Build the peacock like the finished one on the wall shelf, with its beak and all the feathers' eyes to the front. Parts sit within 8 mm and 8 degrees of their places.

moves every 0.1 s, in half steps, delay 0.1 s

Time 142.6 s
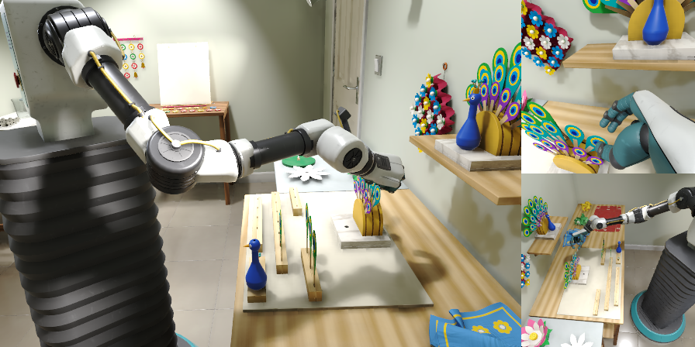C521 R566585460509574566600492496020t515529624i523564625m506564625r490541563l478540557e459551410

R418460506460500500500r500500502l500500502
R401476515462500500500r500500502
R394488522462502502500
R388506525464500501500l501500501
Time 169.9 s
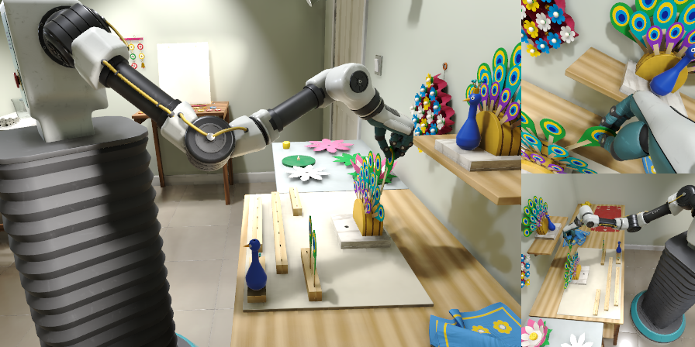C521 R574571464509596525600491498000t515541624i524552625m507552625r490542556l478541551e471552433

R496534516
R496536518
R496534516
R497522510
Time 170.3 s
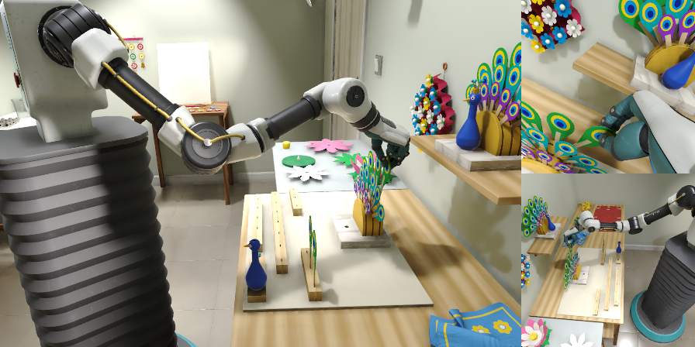C521 R574578467510596526599490499000t515541624i524552625m507552625r490542556l478541551e469555435

hold
hold
hold
R497510506
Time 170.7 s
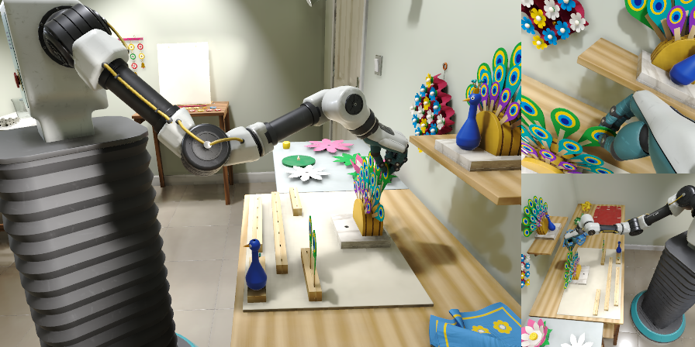C521 R574581468510596526599490499000t515541624i524552625m507552625r490542556l478541551e468556437

R497522512
R497520512
hold
hold
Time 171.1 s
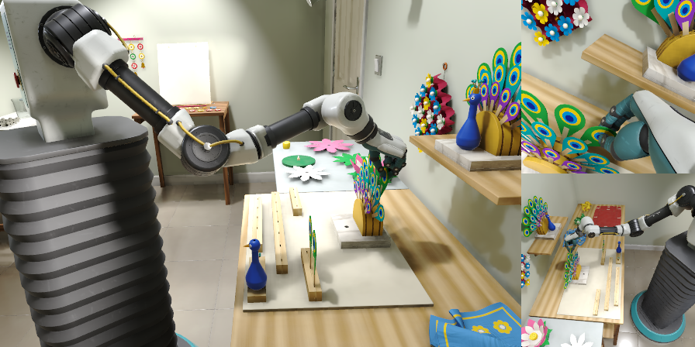C521 R574584470510596526599490499000t515541624i524552625m507552625r490542556l478541551e467557438

hold
R496498500t501507497i499496498m499497498
R496500500t500501500i500499500m500499500
Rt500498500i500502500m500502500
Rt500496500i500504500m501504500
R498494500t500490500i501511500m500511500r500499502l500499501
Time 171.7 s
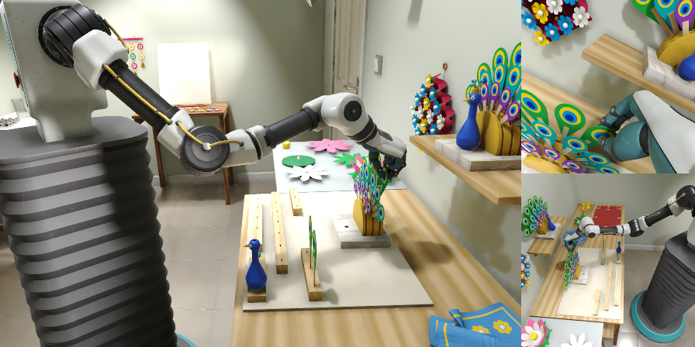C521 R574585470510596526599490499000t515539624i524554625m506554625r490542556l478541551e467557438

R498488498t500490500i500511500m500510500r500497503l501497503
R497470492t500494500i500507500r500499506l501498505
R495454484498500500500r500500504l500499503
R483438473490500499500r500499503l500500502
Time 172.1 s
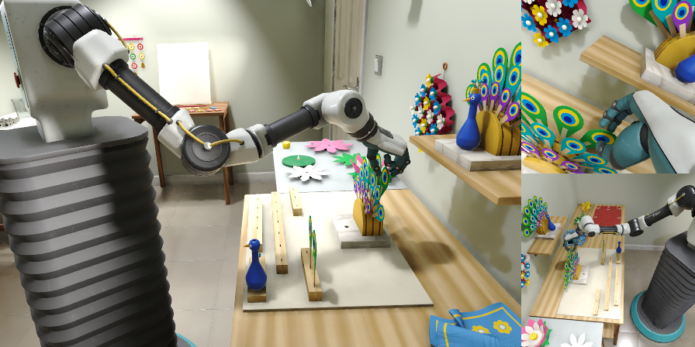C521 R574582469510596526599490499019t515530624i524564625m507564625r490540561l479539555e468556438

R467434465480500500500r500500502l500500502
R436440460470500501500r500500502
R410456458464502501500r500500502l501500502
R390480460460500502500r500500502l501500502
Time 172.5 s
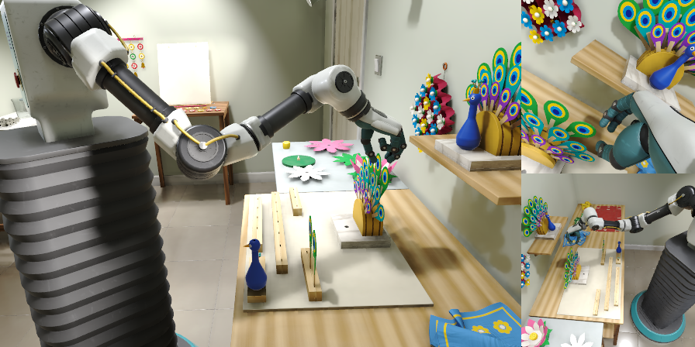C521 R563570460510599508599490500019t515530624i524564625m507564625r490540564l478539557e465556428

R384502465460500502500r500500502
R383522469460500502500
R387538471462500502500l500500501
R393554468464500501500
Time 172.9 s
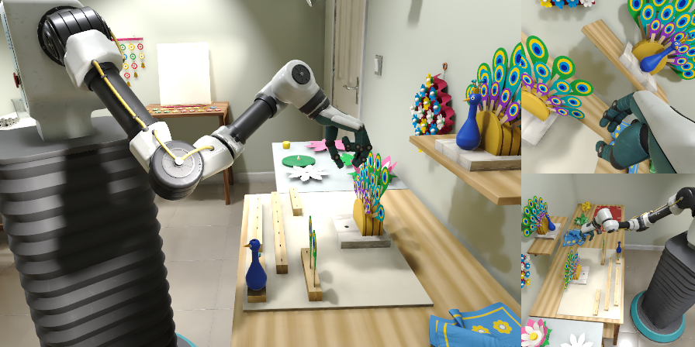C521 R544572454510598485599490502019t515530624i524564625m507564625r490540566l479539559e456560420

R400564465464500501500
R418570464466500501500
R436570464470500503500
R463558471478500502500
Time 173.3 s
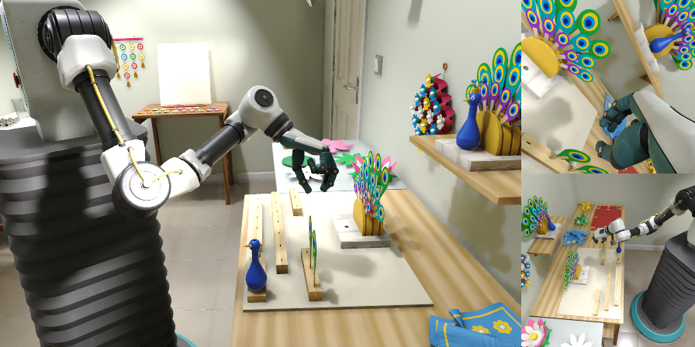C521 R526585446510592463599491504019t515530624i524564625m507564625r490540566l479539560e440568417

R482542482486500501500
R495520492
R498506498
hold
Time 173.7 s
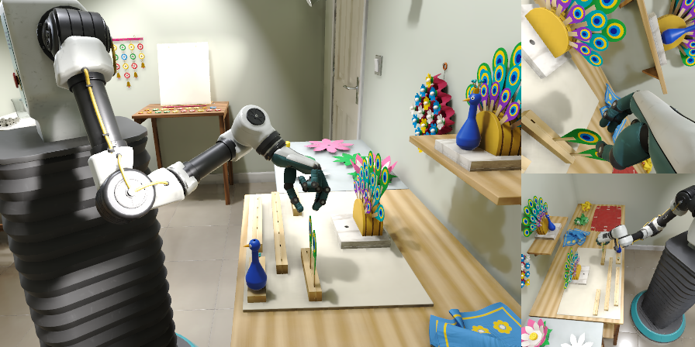C521 R523592442509589456600492505019t515530624i524564625m507564625r490540566l479539560e432571417

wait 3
R502498504
R503498506
hold
hold
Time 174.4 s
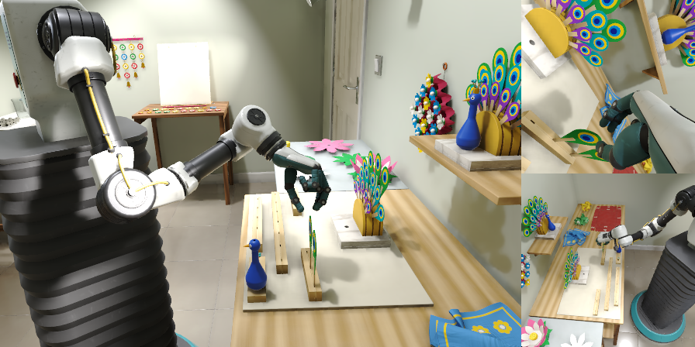C521 R523592442509589456600492505019t515530624i524564625m507564625r490540566l479539560e432572417

hold
R501520494496502500500t500503500i500496500m500496500
R505540487494504503500
R505546485i499496500m500496500
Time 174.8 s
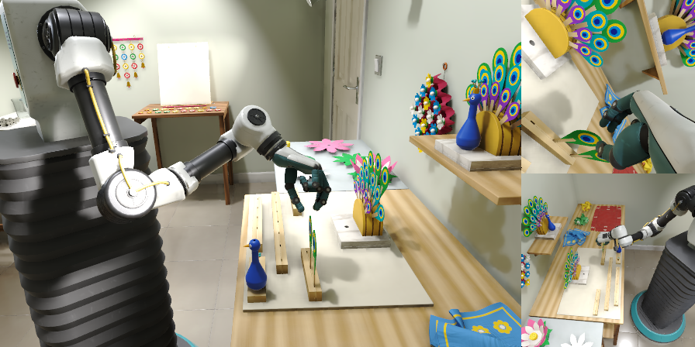C521 R523595441509589454600493504016t515531624i524562625m507562625r490540566l479539560e431572418

R503534490t500503500i499496500m500496500
R501520494i500496500m500496500
Ri500496500m500496500
Rt500503500i500495500m500495500
